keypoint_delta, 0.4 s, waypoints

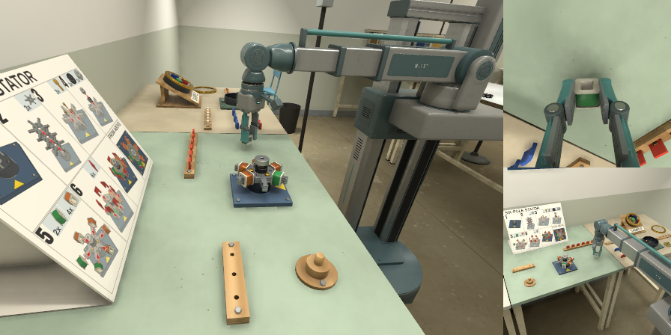R 14 310 792, 0 100 0, -65 0 -76, 25. Camera 1204, 3 47 88, 100 -7 0

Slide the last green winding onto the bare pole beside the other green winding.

R517424368488500478514500523
